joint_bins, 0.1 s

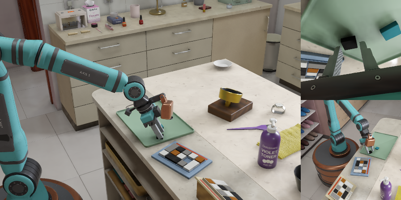R joints 41 -6 120 -6 40 12, 506 -408 26, 28 -33 -90, 76 64 0, 35. Camera -371 -1311 849, 60 65 -47, 73 -69 -3

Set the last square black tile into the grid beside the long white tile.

128 128 128 128 128 128 62
